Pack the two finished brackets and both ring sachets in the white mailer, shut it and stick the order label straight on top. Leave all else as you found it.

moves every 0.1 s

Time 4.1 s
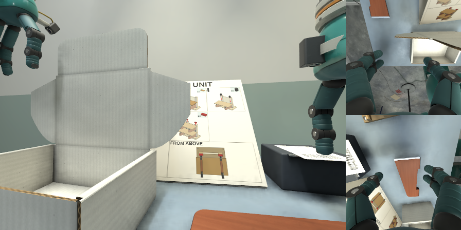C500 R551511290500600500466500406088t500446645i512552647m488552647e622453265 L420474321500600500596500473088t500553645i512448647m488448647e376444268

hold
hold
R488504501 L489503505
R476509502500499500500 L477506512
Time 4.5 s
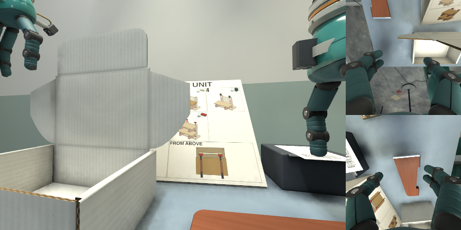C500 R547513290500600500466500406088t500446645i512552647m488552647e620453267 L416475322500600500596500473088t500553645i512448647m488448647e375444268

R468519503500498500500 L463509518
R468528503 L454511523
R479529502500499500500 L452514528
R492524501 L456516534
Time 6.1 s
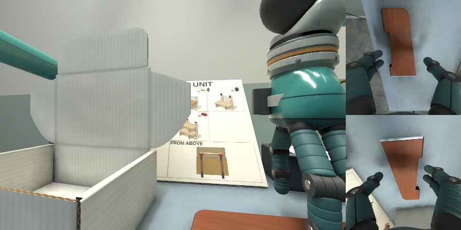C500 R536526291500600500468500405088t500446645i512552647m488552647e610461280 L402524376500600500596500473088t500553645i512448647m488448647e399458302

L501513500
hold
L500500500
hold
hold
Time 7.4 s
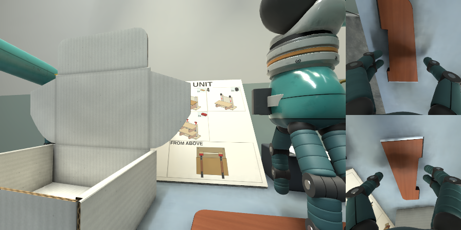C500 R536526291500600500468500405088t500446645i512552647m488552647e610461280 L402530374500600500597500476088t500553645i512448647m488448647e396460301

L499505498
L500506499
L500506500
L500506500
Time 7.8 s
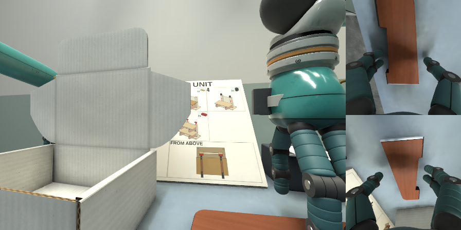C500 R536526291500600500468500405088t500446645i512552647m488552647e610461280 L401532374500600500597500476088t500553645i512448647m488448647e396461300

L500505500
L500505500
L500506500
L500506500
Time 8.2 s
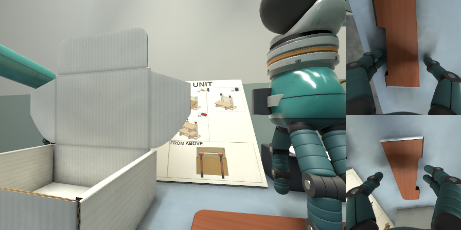C500 R536526291500600500468500405088t500446645i512552647m488552647e610461280 L401534374499600500597501476088t500553645i512448647m488448647e396462301

L500500500
hold
hold
hold
hold
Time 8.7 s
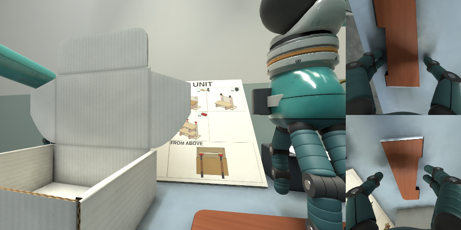C500 R536526291500600500468500405088t500446645i512552647m488552647e610461280 L401534374499600500597500476088t500553645i512448647m488448647e396462301

hold
hold
L500499500
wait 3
R499501500
R498503500
R497505500
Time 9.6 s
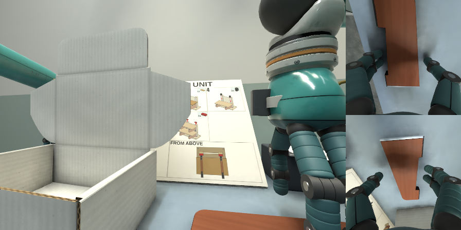C500 R536527291500600500468500405088t500446645i512552647m488552647e610462280 L401534374500600500597500476088t500553645i512448647m488448647e396462301

R497505500
R497505500
R497505500
R497505500
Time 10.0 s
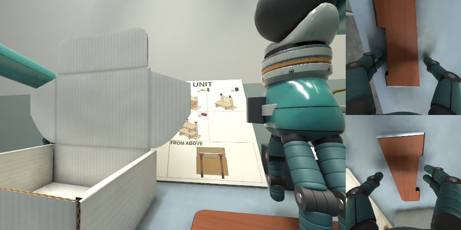C500 R535529291500600500468500405088t500446645i512552647m488552647e609463281 L401534374500600500597500476088t500553645i512448647m488448647e396462301

R497504500
R497504500
R498505500
R499506500
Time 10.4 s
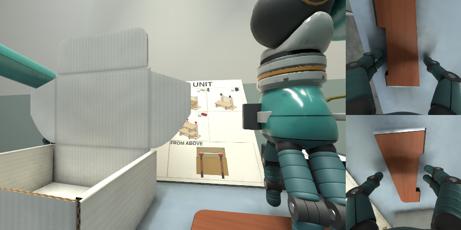C500 R533531291500600500468500405088t500446645i512552647m488552647e607464283 L401534374500600500597500476088t500553645i512448647m488448647e396462301

R500506500
R500506500
R500505500
R500505500
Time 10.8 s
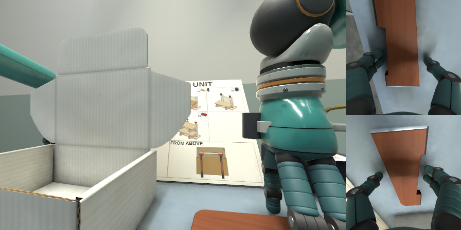C500 R533533291500600500468500405088t500446645i512552647m488552647e607466283 L401534374500600500597500476088t500553645i512448647m488448647e396462301

R500506500
R500506500
R500506500
R500500500
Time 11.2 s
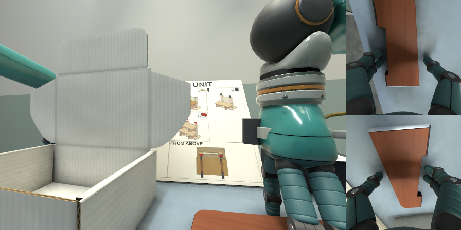C500 R533535291500600499468499405089t500446645i512552647m488552646e607467283 L401534374500600500597500476088t500553645i512448647m488448647e396462301

Ri500501500m500501500
hold
hold
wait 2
R500499500
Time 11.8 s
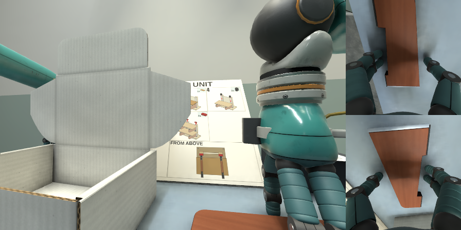C500 R533535291500600500468500405089t500446645i512553647m488552647e607467283 L401534374500600500597500476088t500553645i512448647m488448647e396462301

hold
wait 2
Rt500505500i500495500m500495500 Lt500493500i500504500m500504500
hold
Rt500505500i500495500m500495500 Li500504500m500504500
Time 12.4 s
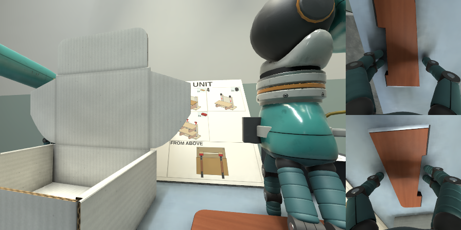C500 R533535291500600500468500405083t500450645i512550647m488550646e607467283 L401534374500600500597500476081t500549645i512450647m488450647e396462301

Ri500495500m500495500 Lt500498500i500504500m500504500
Ri500495500m500495500 Li500504500m500504500
Rt500502500i500495500m500495500 Li500504500m500504500
Rt500503500i500495500m500495500 Lt500498500i500505500m500505500
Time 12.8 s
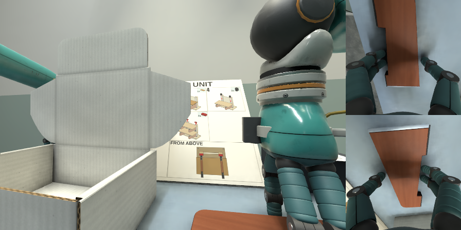C500 R533535291500600500468500405075t500452645i512544647m488544646e607467283 L401534374500600500597500476075t500547645i512454647m488454647e396462301

Rt500503500i500495500m500495500 Lt500497500i500505500m500505500
Rt500504500i500495500m500495500 Lt500497500i500505500m500505500
Rt500505500i500495500m500495500 Lt500496500i500505500m500505500
Rt500505500i500495500m500495500 Lt500495500i500505500m500505500
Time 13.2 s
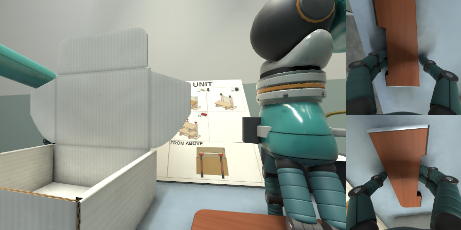C500 R533535291500600500468500405067t500456645i512540647m488540646e607467283 L401534374500600500597500476068t500544645i512459647m488459647e396462301

Rt500505500i500501500m500495500 Lt500495500i500505500m500505500
Rt500501500i500499500m500499500 Lt500495500i500505500m500501500
Rt500510499i500492499m500493499 Lt500495499i500504499m500504499
Rt500521496i500484497m500485497 Lt500484497i500511498m500512498
Rt500528494i500479496m500479496 Lt500475494i500519496m500520496
Lt500473494i500520496m500521496
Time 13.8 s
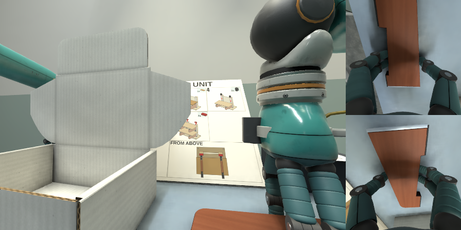C500 R533535291500600500468500405059t500461645i512537646m488536646e607467283 L401534374500600500597500476059t500539645i512463646m488463646e396462301

Rt500528493i500478495m500478495 Lt500472493i500522495m500523495
R500498500 L500498500
R500495500 L500495500
R500491500 L500490500
R500486500 L500486500
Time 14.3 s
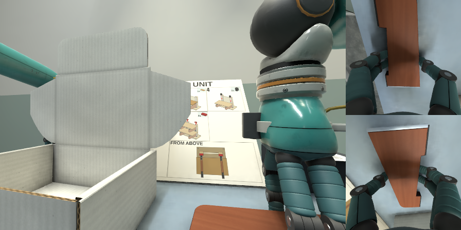C500 R533533291500600500468500405059t500461645i512537646m488536646e607466283 L401533373500600500597500476058t500539645i512463646m488463646e396461300

R500483499 L500483500
R500483500 L500483500
R500488500 L500488500
L500495500
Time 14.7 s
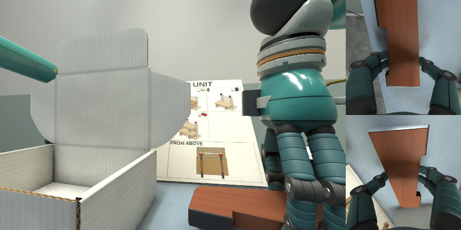C500 R533526291500600500468500405059t500461645i512537646m488536646e608462282 L401526374500600500597500476058t500539645i512463646m488463646e396459300

R500499500
hold
hold
R499487500
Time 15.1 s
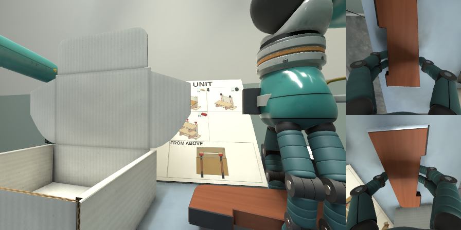C500 R533526291500600500468500405059t500461645i512537646m488536646e608462282 L401525374500600500597500476058t500539645i512463646m488463646e396459300

R497474499
R487464496
R475461493500499500500e476476510
R459468489500498500500e459476518
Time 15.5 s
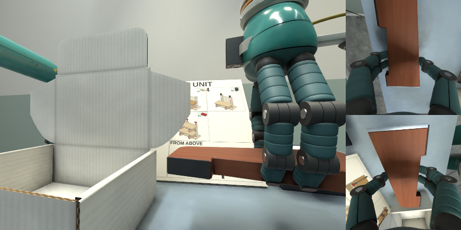C500 R525510289500600500469500405059t500461645i512537646m488536646e602454284 L401526374500600500597500476058t500539645i512463646m488463646e396459300

R447478487500498500500e448480522
R441486492500497500500e439486522
R440490500e438492518
R440494511500498500500e440495513
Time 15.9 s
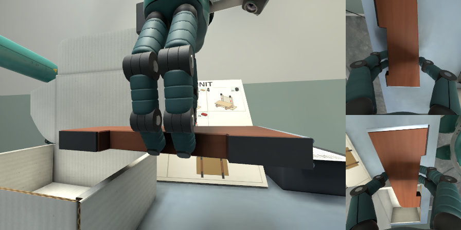C500 R503504286500600500472500404059t500461645i512537646m488536646e577447293 L401525374500600500597500476058t500539645i512463646m488463646e396459300

R441497519500497501500e443501509
R442498525500497501500e445501504
R444500527500498501500e446505501
R447499527500498501500e447505497
